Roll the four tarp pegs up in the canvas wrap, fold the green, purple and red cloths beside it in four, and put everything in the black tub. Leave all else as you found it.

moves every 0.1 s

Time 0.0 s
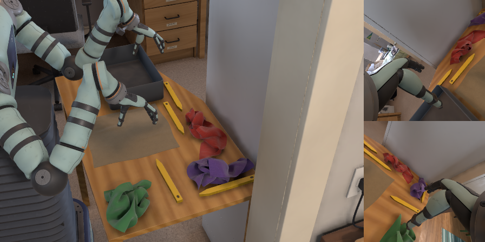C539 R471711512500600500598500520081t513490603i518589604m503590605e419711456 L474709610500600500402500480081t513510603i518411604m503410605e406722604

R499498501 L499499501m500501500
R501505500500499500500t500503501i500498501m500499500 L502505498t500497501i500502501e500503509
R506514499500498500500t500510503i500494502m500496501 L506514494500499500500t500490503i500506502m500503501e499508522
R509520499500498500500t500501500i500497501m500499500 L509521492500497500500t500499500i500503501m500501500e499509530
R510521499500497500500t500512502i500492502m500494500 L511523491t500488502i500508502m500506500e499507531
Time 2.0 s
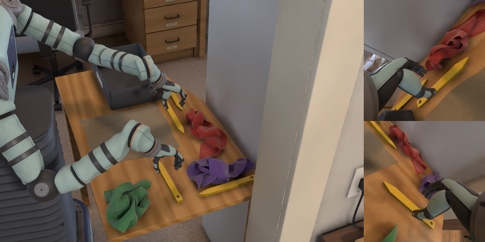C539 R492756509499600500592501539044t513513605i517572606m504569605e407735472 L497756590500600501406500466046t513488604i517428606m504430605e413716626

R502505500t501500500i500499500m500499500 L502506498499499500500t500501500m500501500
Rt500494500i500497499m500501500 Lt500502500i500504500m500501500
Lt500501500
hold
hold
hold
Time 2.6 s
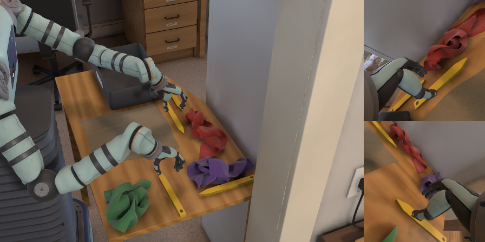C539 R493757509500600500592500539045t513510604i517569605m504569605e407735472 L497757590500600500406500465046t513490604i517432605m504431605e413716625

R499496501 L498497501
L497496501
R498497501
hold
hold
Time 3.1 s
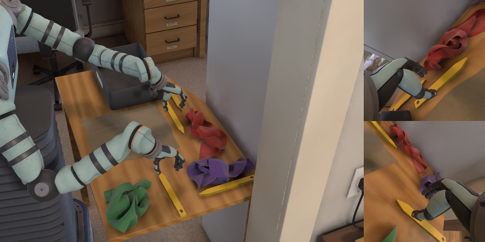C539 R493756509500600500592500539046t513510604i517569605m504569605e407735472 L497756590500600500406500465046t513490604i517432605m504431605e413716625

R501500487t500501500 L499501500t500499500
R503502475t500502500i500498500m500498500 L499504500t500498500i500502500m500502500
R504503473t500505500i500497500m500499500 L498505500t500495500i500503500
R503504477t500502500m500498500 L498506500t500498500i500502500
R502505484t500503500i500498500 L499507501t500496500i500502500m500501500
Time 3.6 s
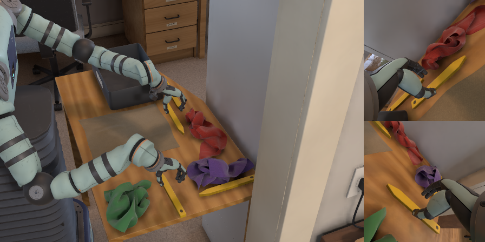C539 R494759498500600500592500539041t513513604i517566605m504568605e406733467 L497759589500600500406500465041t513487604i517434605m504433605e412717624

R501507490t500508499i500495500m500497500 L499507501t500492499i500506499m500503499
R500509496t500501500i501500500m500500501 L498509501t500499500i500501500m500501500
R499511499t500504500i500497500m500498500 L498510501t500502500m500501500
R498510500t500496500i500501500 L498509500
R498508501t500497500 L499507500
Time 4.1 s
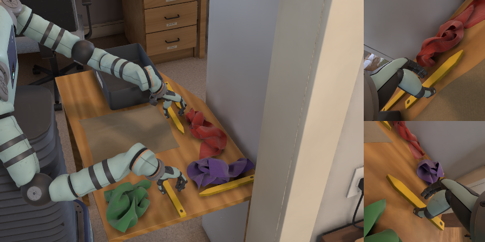C539 R495765495500600500592500539035t513516604i517563605m504565605e404734467 L496766590500600500406500465037t513485604i517435605m504435605e412718623

R499504501 L499503501
hold
R499498501
Rt500502500i500498500m500498500 Lt500498500i500503500m500502500
Rt500504500i500496500m500495500 Lt500495500i500505500m500504500
Rt500504500 Li500505500m500504500
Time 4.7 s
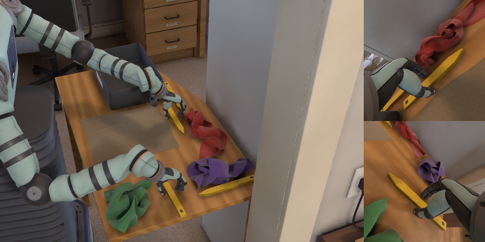C539 R495766495500600500592500539032t513517604i517562605m504561605e404735468 L497766590500600500406500465032t513483604i517439605m504438605e412718623

Rt500504500i500496500m500495500 Lt500496500i500505500m500504500
Rt500503500i500496500m500496500 Lt500496500i500505500m500504500
Rt500503500i500496500m500495500 Li500505500m500504500
Rt500503500i500496500m500496500 Lt500497500i500505500m500504500
Rt500503500i500496500m500495500 Lt500496500i500505500m500504500
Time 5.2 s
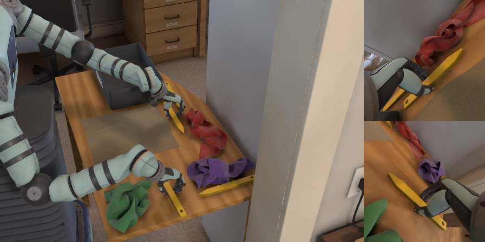C539 R495766495500600500592500539021t513521604i517556605m504555605e404735468 L497766590500600500406500465021t513478604i517446605m504444605e412718623

Rt500503500i500496500m500495500 Lt500496500i500505500m500504500
Rt500504500i500496500m500495500 Lt500501500i500501500m500504500
Rt499499500i500496500m500501500 Lm500504500
Ri500496500m500501500 Lm500505500
Rt500505499i500498499m500497499 Lm500502500
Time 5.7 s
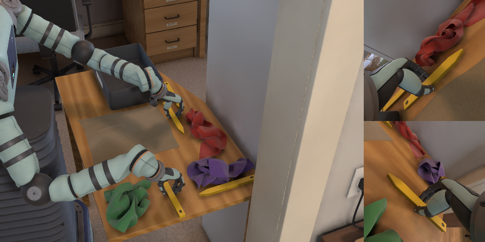C539 R495766495500600500592500539019t513521604i517551605m504553605e404735468 L497766590500600500406500465019t513479605i517448606m504449605e412718623

Rt501515496i500495498m500494498 Lt500491498i500506498m500501499
Rt502522493i500490496m500492497 Lt501482495i500511496m500502498
Ri500489496 Lt502478493i500513495m500505497
Ri499488496m500492497 Lm500506497
Li499513495
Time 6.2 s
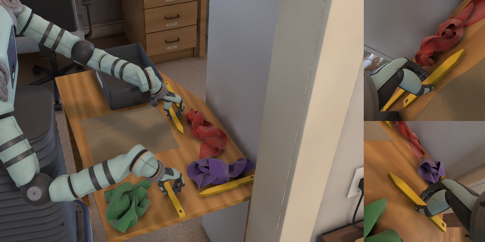C539 R495766495500600500592500539015t513524604i518551605m503551605e404735468 L497766590500600500406500465015t513476604i518449605m504448605e412718623

Lt502481494
hold
hold
R499493501 L498493500
R498488502 L498487500
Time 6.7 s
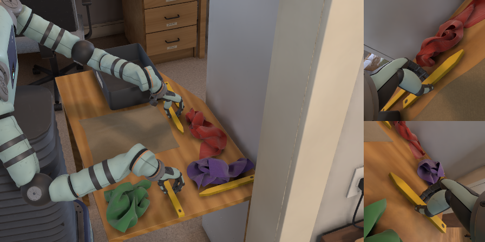C539 R495765495500600500592500539014t513524604i517551605m503551605e404734467 L496765589500600500406500465015t513476604i518449605m504448605e412718623

R498487502 L497486500
R498488502 L496489499
R497491503 L493493497
R497494503e500502504 L488495495e497504503
R496495505500501500500 L482496492e494508504
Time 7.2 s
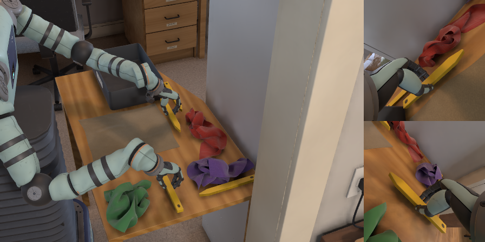C539 R494761496500600500592500539014t513524604i517551605m503551605e405734467 L494761588500600500406500465015t513476604i518449605m504448605e411719625

R495495507 L477497489e491512501
R494496509500501500500 L473497486e488515499
R494496510500502499500 L470497485e487515497
R493496511 L470498485500501500500
R492496512500501500500 L471498486
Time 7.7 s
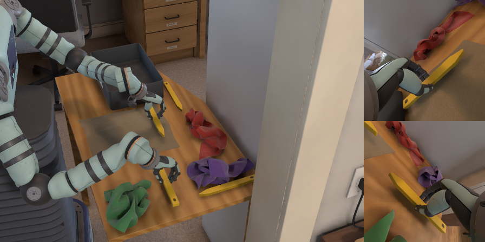C539 R491759501501600500593499537014t513524604i517551605m503551605e403736469 L478760579501600500406500466015t513476604i518449605m504448605e404727625

R491497514 L474499488
R491497515500501500500 L479499490
R490498516 L482501492
R490498517500501500500 L485504495
R489497519 L489506496
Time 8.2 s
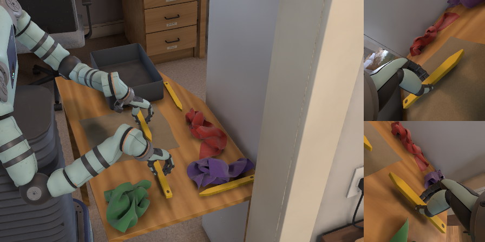C539 R487759509500600500594500535014t513524604i517551605m503551605e402738471 L469761575500600500406500466015t513476604i518449605m504448605e397734622

R489497518500501500500 L492506498
R493498511 L495505499
L498505500
L499504500e503498503
L499503501
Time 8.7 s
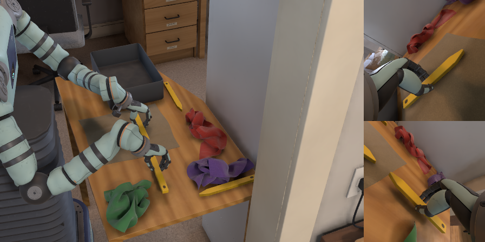C539 R484759513500600500594500534014t513524604i517551605m503551605e401739473 L467765574500600500406500466015t513476604i518449605m504448605e396735622

R499498501
hold
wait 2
Rt500519494i500488495 L499499500
L499500500t502485496i499510497m500505499
Lt501495499i500504499m500502500
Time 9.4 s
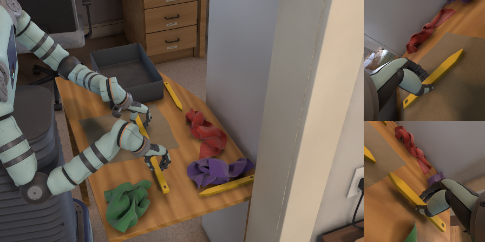C539 R484759513500600500594500534015t513524604i518551605m503551605e401740473 L467766574500600500406500466015t513476604i517449605m504448605e396735623

Lt500501500i500499500m500499500
Lt500501500
L499499501t500501500i500498500m500498500
Lt500502500i500498500m500497500
Lt500505500i500493500m500494500
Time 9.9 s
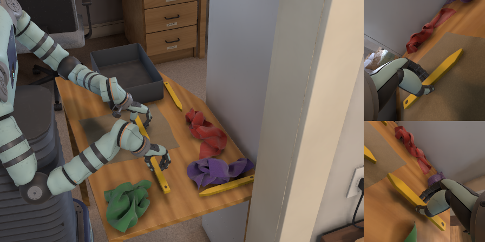C539 R484759513500600500594500534015t512523604i518550605m503551605e401740473 L467766574500600500406500466019t513479604i517447605m503447605e396735623

Lt500507500i500491500m500492500
Lt500504500
Rt502520493 Lm500496500
hold
hold
hold
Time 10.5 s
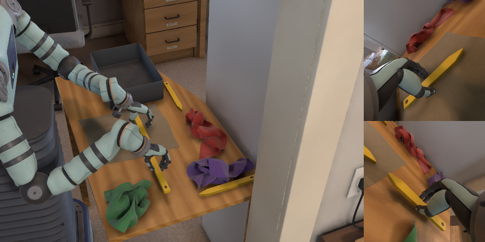C539 R484759513500600500594500534015t512524604i518551605m503551605e401740473 L467766574500600500406500466034t512484604i517438605m503438605e396735623

hold
L499489501t500501500i500499500m500499500
L499480501t500502500i500498500m500498500
L500479501
L501481501
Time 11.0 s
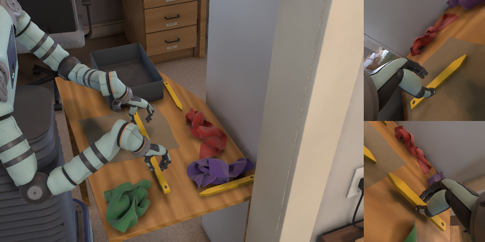C539 R484759513500600500594500534015t512524604i518551605m503551605e401740473 L467759574500600499406500466037t512486604i518436605m503436605e397734621

Rt503520494i499489496m501491496 L504484504
L507487510i500499500m500499500
L513489516
R498498502 L518489522e513488514
R496498507 L522490526e516483520
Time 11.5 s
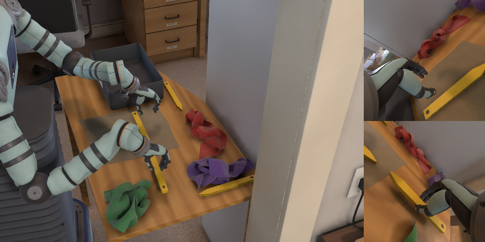C539 R484759514500600500594500534014t514524605i517551605m504551605e401740473 L475753582500600500406500466039t512486604i518435605m503435605e401731624

R494498515 L524491529t500501500e518478525
R490497526 L525492531e516478524
R486497534 L525493532
R483497541 L524494530
R481497544 L521496527
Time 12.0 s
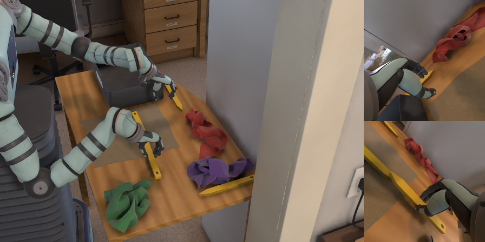C539 R477758531501600500594499534014t514524605i517551605m504551605e400743481 L489750598500600500406500466039t512487604i518435605m503435605e408721635

R482497543 L517500523
R483498541 L515503521
R484498539 L514507519
R484498538 L513511519
R484499539e504501522 L512515518
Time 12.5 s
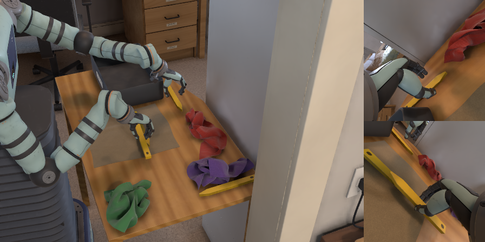C539 R469758553501600500594500534014t514524605i517551605m504551605e400746496 L497755609500600500406500466039t512487604i518435605m503435605e410717639

R484500539e510498516 L511516516
R486501536e514495510 L506509510
R487501532e517492506
R489501524e515492503
R492501516e509495504
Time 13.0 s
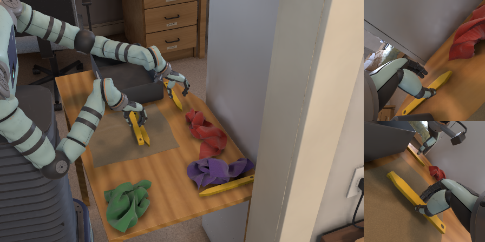C539 R462760570501600500594499534014t514524605i517551605m504551605e406744501 L500759613500600500406500466039t512487604i518435605m503435605e411716639

R496502508t500520493m500492496
R498503503
R499504501
R499505501
hold
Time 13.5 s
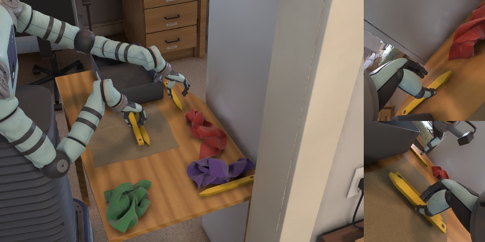C539 R462762572501600500594500534014t513524604i517551605m503551605e406744502 L500759613500600500406500466039t512487604i518435605m503435605e411716639

hold
R499498499
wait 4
R499499499
hold
hold
hold
R500499500500499500500 L499503500
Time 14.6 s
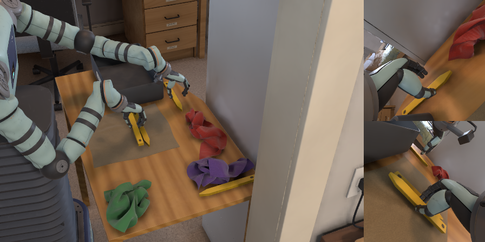C539 R462762572501600500594499534014t513524604i517551605m503551605e406744501 L500759613500600500406500466039t512487604i518435605m503435605e411716639

R500499501500498500500 L499508500t500498500i500501500
R500500500500497500500 L498510499t500499500
R500501500500497500500 L498510499
R499501500 L499510500t501495500i500503500m500502500
R499501500 L499510500t500499500i500501500
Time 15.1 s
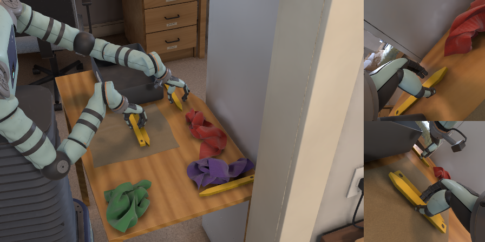C539 R462764572500600500592500538014t513524604i517551605m503551605e407743500 L500766613500600500406500466035t513484604i518437605m503436605e410717638

L498505500m500501500
hold
hold
Rt500515495i500492497m500494497 Lt500498500i500503500m500503500
Rt500505499i500497499m500498499 Lt500495500i500505500m500505500
Rt500499500i500501500m500501500 Li500505500
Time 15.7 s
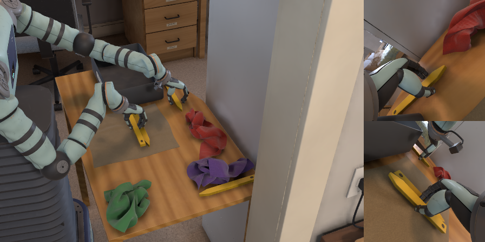C539 R462764572500600500592500538015t513523605i517551605m503551605e407743500 L500767613500600500406500466031t513483604i518439605m503439605e410717637

Rt500499500i500502500m500501500 Lt500496500i500505500m500505500
Rt500499500i500502500m500502500 Lt500496500i500505500m500505500
Rt500499500i500503500m500503500 Lt500496500i500505500m500505500
Rt500495499i500507500m500508500 Lt500496500i500505500m500505500
Rt500495500i500510501m500511501 Lt500496500i500506500m500505500
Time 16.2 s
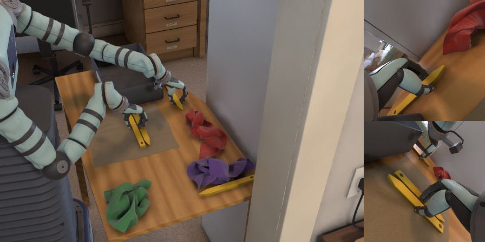C539 R462764572500600500592500538022t513520605i517554604m503555605e407743500 L500767613500600500406500466019t513477605i518447606m503446605e410717637

Rt500497500i501510501m501511500 Lt500501500i500501500m500505500
Ri501508500m501508500 L499499500t500495499i500503499m500501500
Ri501506500 Lt501486496i500507497m500502498
Rm500498500 Lt502478493i499512495m500504497
Li499512495m500505497
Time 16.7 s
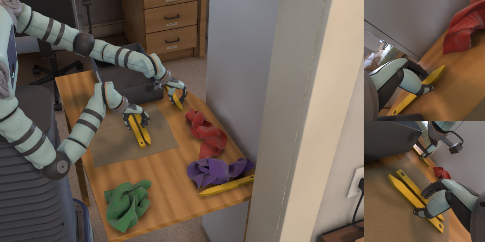C539 R462764572500600500592500538036t513517605i518565605m504565605e407743500 L500767613500600500406500466015t513476604i518449605m503448605e410717637

Ri500501501m499496501 Lt502480493i499513495m500507497
Ri500500501 Lt502480493
Ri500499501
Ri500498500m500499500 Lm501506498
R499499500 L500496500
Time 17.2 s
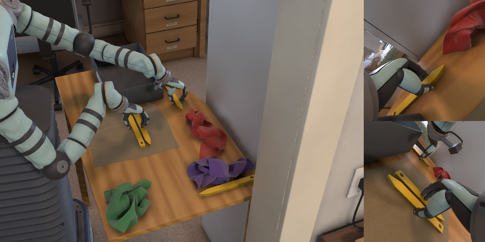C539 R462764572501600500592499538034t513517605i518565606m503561606e407743500 L500767613500600500406500466015t513476604i517449605m503448605e410717637

R499491499i500498500 L501488499
R499482499t500499500i500498500m500501500 L501479499
R500478499 L501475498
R500480499 L500475497e506490502
R502483496500505500500m500501500e504498507 L499474496
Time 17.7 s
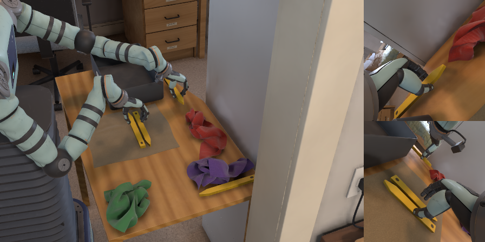C539 R462757571500600500592500538034t513516605i518563606m503562605e408743503 L501759612500600499406500466015t513476604i517449605m504448605e412715638

R504486493500511500500e506497506 L499473493
R507487488499513500500e509495502 L498473491
R511487484499513500500e507496502 L497474489
R515487480500513500500e505497503 L497479487
R517488476500513500500e504498502 L496485486
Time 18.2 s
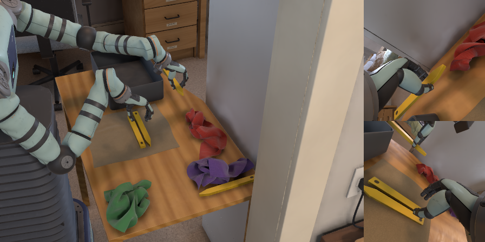C539 R468749564500600500599500516034t513516605i518563606m503563605e411741504 L500745607500600500406500466015t513476604i517449605m504448605e414711637

R520489473500513500500e505497500 L495491484500501500500
R522489472500513499500e507495498 L493496483
R524489470499513499500e509494496 L491499480
R525490468499513500500e511493495 L489499476
R525492468500513500500e510493497 L487499474
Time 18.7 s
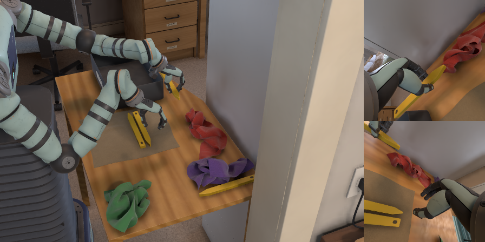C539 R481744548500600500600501492034t513516605i518563606m503563605e414739503 L497743597500600500406500467015t512476604i517449605m504448605e414712632

R525492468500514499500e509494499 L485499472500501500500
R524493469499514499500e511492497 L484500472
R523494471499513499500 L484500473
R522495473500513499500 L484499474
R521497474500513499500 L483499474500501500500
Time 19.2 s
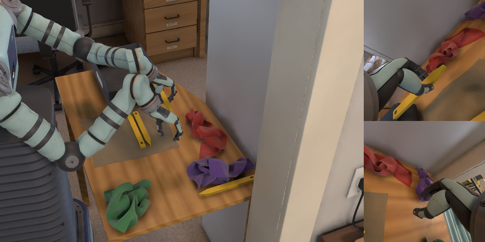C539 R493742533500600501595500469034t513516605i518563606m503563605e420735502 L490743583500600499405500468015t512476604i517449605m504448605e413716624

R520498475500514498500 L484500478
R518498477502514497500t500501500 L484501481
R517499478503514496500 L484503483
R518499478503515496500e509491492 L483505484
R518500479503515496500e510490493 L482509485
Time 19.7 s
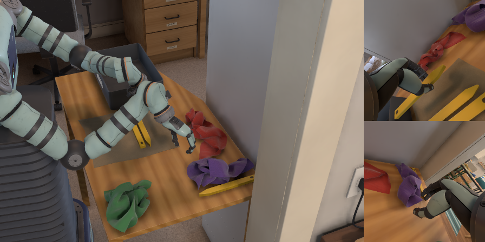C539 R505742520504600504584499445034t513516605i518563606m503563605e424731499 L481745571500600500405500468015t512476604i517449605m504448605e410721618

R517501479503515496500i500499500e509490495 L483513486
R517502479503514496500 L484515487
R517503479503514496500 L485516489
R517503480503515496500 L488515492500501501500
R517504480503515496500m500499500 L492513495e498502501
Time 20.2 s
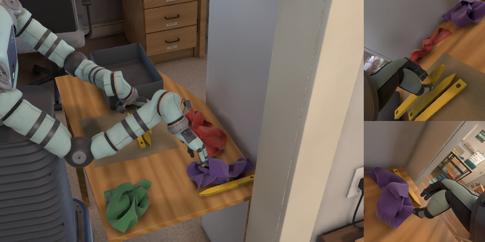C539 R516744507513599508562498422033t513517605i518562606m503563605e429726497 L473754563500600500405500469015t512476604i517449605m504448605e405726615

R517505480503514496500 L496512499500500500500e500500502
R517506481503514496500 L498510501e500500502
R517506481503515496500 L498509501
R515506482502514497500 L499507501
R508503489501508498500 L499503501
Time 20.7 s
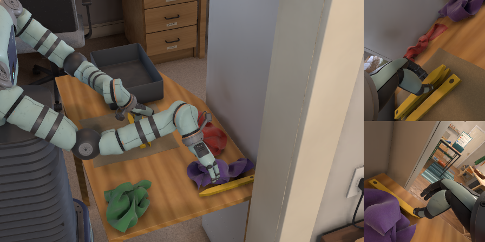C539 R527749496521597509539500408033t513517605i518562606m503562605e435718497 L472761563500600500405500469015t512476604i517449605m504448605e405726616

hold
hold
hold
hold
hold
R498498502
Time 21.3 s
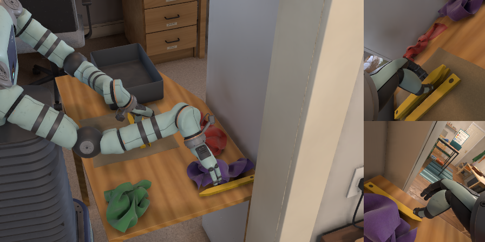C539 R528749495522597509537500407033t513517605i518562606m503562605e436717497 L472761563500600500405500469015t512476604i517449605m504448605e405726616

hold
hold
hold
R500506503 L499500500500499500500
R501515504 L499501500500498500500m500507497
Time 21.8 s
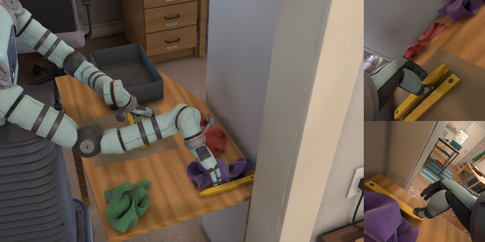C539 R528752495522597509537500407033t513517605i518562606m503562605e436717498 L472761563500600500405500468015t512476604i517449605m504448605e405726615

R501517504 L498502501500498500500
R501516504 L498502501500498500500e504497501
R500515504 L499501501e506494503
R500514503 L499501501e505494503
R499513502 L499501501e503496502
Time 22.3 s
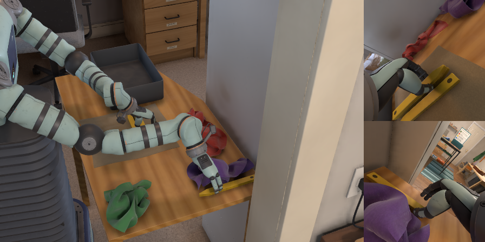C539 R529761497522597509537500407033t513517605i518562606m503562605e436717500 L472763563500600500406500466015t512476604i517449605m503448605e406725616

R498513502 Le502498501
R498511502
R499508501
R499503501
hold
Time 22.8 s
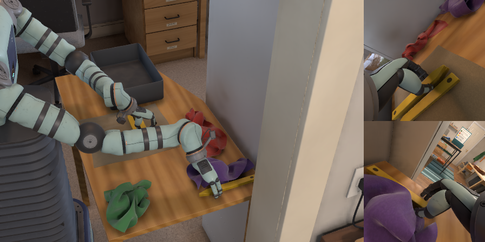C539 R529766497522597508537500407033t513517605i518562606m503562605e437716501 L472763563500600500406500466015t512476604i517449605m503448605e406725616

hold
Rt500503500i500495499m500497500 L499499500t501485495i500510497m500505498
Rt500505500i500493499m500495500 Lt500495499i500503499m500502499
Rt500505500i500494500 Lt500501500i500499500m500499500
Rt500505500i500496500m500495500 Lt500501500i500499500m500499500
Rt500505500i500496500m500496500 Lt500502500i500498500m500498500
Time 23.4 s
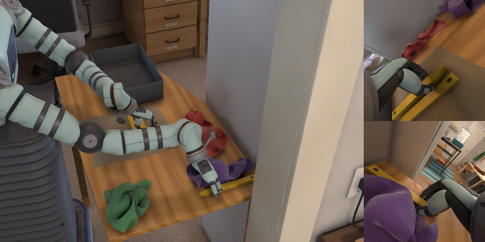C539 R529766497522597508537499407022t513522605i518555605m503557605e437716501 L472763563500600500406500466018t512477604i517447605m503447605e406725616

Rt500504500i500495500m500496500 Lt500502500i500498500m500498500
Rt500502500i500499500m500496500 Lt500505500i500494500m500494500
Rt500499500m500496501
Rt500502499i500498499m500500501 Lt501505500i501496500
Rt500510497i499493498m500499499
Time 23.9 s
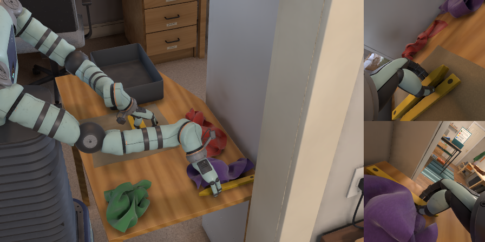C539 R529766497522597508537499407018t513523605i518553605m503553605e437716501 L472764563500600500406500466028t512482604i517441605m503441605e406725616

Rt501518495i499489497m500496498 L499499501
Rt502522492i499486495m500494497
Rt502521493
hold
hold
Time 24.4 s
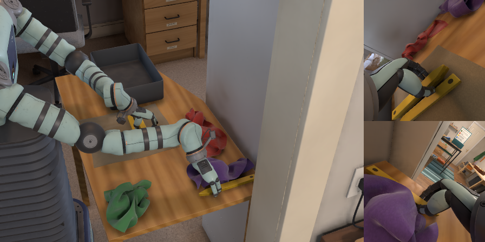C539 R529767497522597509537500407015t512525604i518552605m503553604e437716501 L472764563500600500406500466030t513483604i518440605m503440605e406725616

R497497496 L499490501t500500501
R496495491 L499482501i500499500m500499500
R494492491t502517494i500488496m501496499 L499479501t500499500
R493489493t502514496i500490497m501497499 L499480502t500500499i500498500m500498500
R491482497 L499480504500501499500
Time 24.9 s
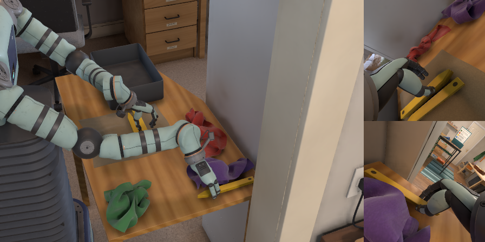C539 R528764494522597509537500407015t512525604i518552605m504554605e434719497 L472756563500600500406500466031t513483605i518439605m503439605e406724616

R489475499 L500481508500503499500t500502500i500498500m501498500
R488467499t502515495i499489496m500496498e496505493 L501481514500504500500e505495514
R488464499t502518494i499488496m500495498 L502481519500505500500t500502500i500498500m500498500
R487467499t503520493i499487495 L504481523500505500500t500501500
R486473500500499500500i499486495m500494498 L505481527500504500500t500502500i500498500m500498500
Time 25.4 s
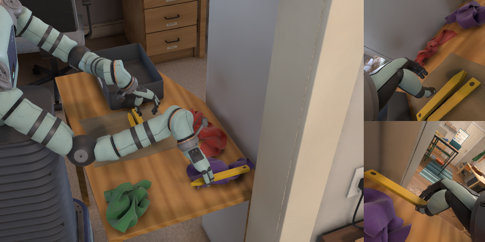C539 R522749493522597509537500407015t512525604i518552605m504554604e431723494 L474746571500600500404500473036t513485604i518436605m503437605e408723624

R484482502500494500500 L505482530500504500500e505490528
R483490506500489500500 L505483532500504500500t500502500i500498500m500498500e505488531
R482492511499487500500 L505483534500505500500
R480493515499487500500 L505483534500505500500t500502500i500498500m500498500
R479494519500486500500 L505484534500504500500t500502500
